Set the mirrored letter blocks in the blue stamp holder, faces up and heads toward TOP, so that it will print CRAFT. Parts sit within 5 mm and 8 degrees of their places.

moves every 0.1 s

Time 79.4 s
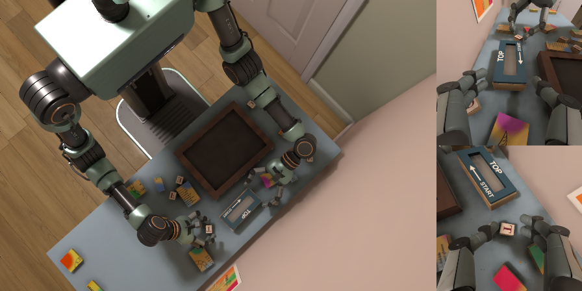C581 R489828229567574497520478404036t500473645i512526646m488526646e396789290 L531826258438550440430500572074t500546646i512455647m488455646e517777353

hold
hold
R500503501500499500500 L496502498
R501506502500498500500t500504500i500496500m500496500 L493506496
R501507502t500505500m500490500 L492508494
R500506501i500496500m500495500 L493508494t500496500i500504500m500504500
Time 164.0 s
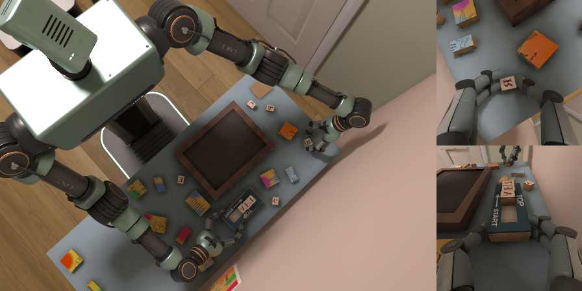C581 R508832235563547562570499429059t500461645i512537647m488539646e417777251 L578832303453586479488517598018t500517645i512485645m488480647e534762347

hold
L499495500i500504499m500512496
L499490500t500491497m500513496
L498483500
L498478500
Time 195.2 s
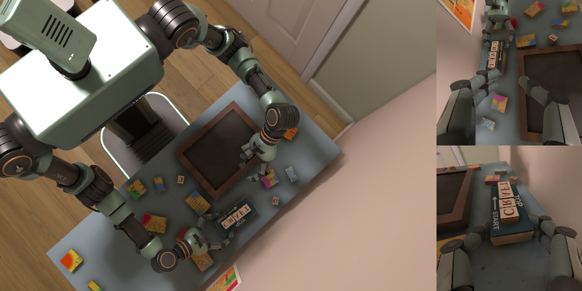C581 R501831231577547543549499413060t500463644i512538647m488541647e404787264 L521798275465577447439524576032t500525645i512476646m488475647e507782371

hold
hold
Rt500524494i500481497m500478497
Rt500512498i500491499m500489499
Rt500499500i500500501m500501500
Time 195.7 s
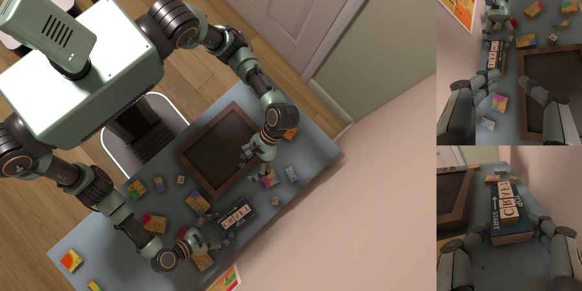C581 R501831231577547543549499413060t500463644i512538647m488542647e404787264 L522798275465577447439524576032t500525645i512476646m488475647e507782371

R499499501t500498500i500502500m500502500
Rt500498500i500503500m500503500
Rt500497500i500504500m500503500
Rt500494500i500505499m500504500
Rt500495501i500503499m500502500
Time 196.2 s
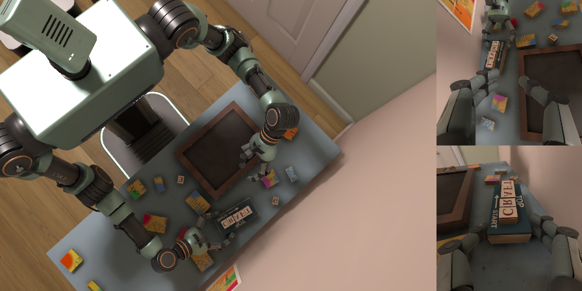C581 R501831232577547543549499413070t500458644i512543648m488546647e404787264 L522798275465577447439524576032t500525645i512476646m488475647e507782371

Rm500499500
Rm500497500
hold
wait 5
R498499500
R498499499
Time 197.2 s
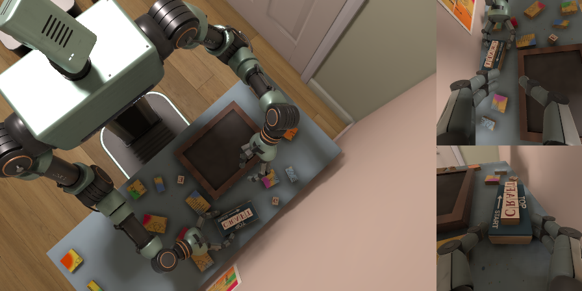C581 R501831232577547543549499413072t500455645i512544647m488544647e404787264 L522798275465577447439524576032t500525645i512476646m488475647e507782371

hold
hold
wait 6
Rt500491500i500508500m500509500 Lt500509500i500491500m500492500
R497498500t500486500i500514500m500514500 Lt500517500i500482500m500483500
R493494498 Lt500517500i500482500m500483500
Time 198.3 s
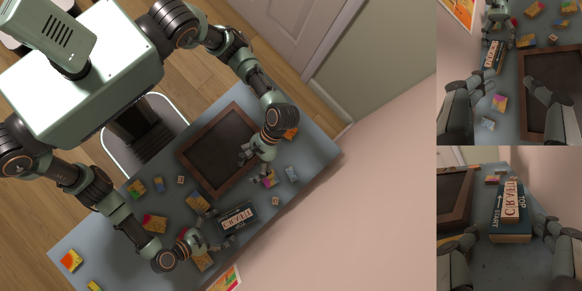C581 R500831231577547543549499413091t500445646i512554647m488553647e403787264 L522798275465577447439524576053t500536645i512466646m488465647e507782371

R489490496
R485483496501500500500
R481476496
R476470498
R473465501500500500500
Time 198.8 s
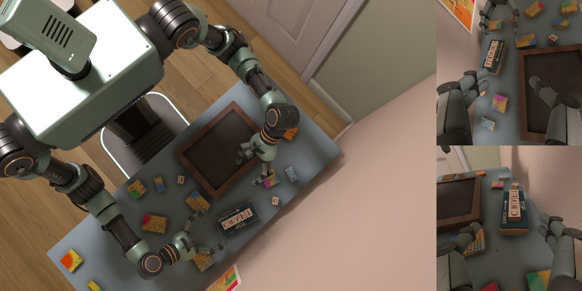C581 R491820229577547543548500413100t500441645i512558647m488558647e396789265 L522798275465577447439524576069t500544645i512457646m488458647e507782371

R470466505
R470469507
R474476507
R480483507
R489491505
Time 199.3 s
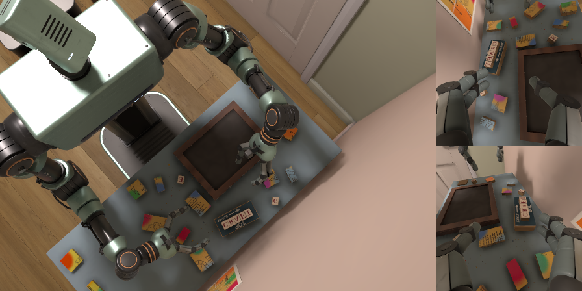C581 R478807233577547543548500412100t500441645i512558647m488558647e383791268 L521798275465577447439524576069t500544645i512457646m488458647e507782371

hold
hold
hold
hold
hold
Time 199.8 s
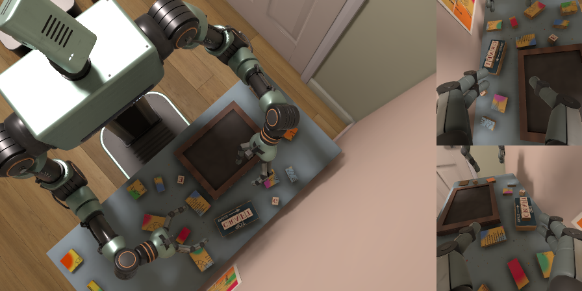C581 R478807233577547543549500413100t500441645i512558647m488558647e383791268 L521798275465577447439524576069t500544645i512457646m488458647e507782371

hold
hold
hold
hold
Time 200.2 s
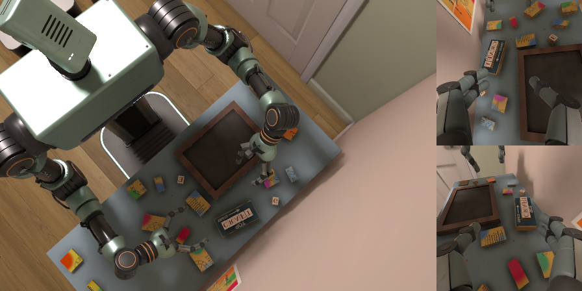C581 R478807233577547543549500413100t500441645i512558647m488558647e383791268 L521798275465577447439524576069t500544645i512457646m488458647e507782371

hold
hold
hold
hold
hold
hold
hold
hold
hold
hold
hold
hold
R499499500
done
